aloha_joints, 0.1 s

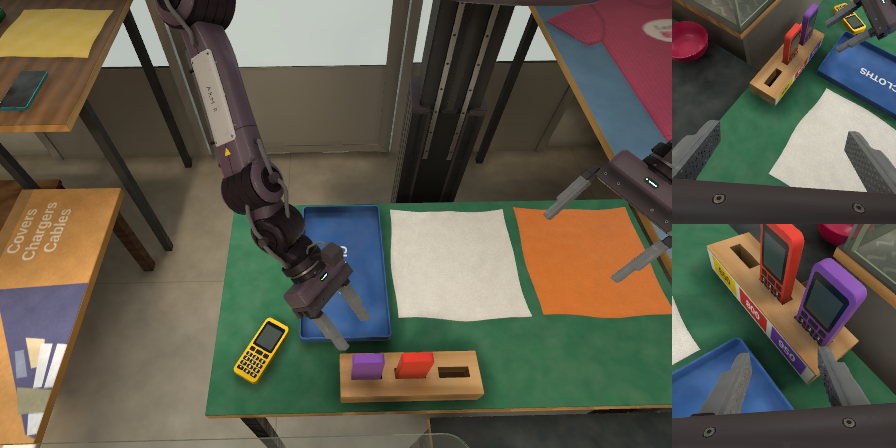R joints -1 49 -43 85 -17 7 12, 426 -191 854, 49 59 -64, 85 -49 20, 58. L joints 36 80 -85 131 -12 -16 54, 346 130 1030, 39 -57 -73, -82 -57 0, 110. Torso joints 926. Base. Camera 693 -198 1539, -57 -4 -82, -7 100 0
[0.631, 1.394, -1.477, 2.295, -0.210, -0.280, 0.937, 1.00, -0.020, 0.859, -0.744, 1.487, -0.298, 0.117, 0.210, 0.53, 0.926, 0.000, 0.000, 0.000]

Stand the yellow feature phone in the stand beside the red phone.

[0.631, 1.394, -1.477, 2.295, -0.209, -0.280, 0.937, 1.00, 0.154, 0.900, -0.844, 1.431, -0.516, 0.107, 0.087, 0.53, 0.926, 0.000, 0.000, 0.000]
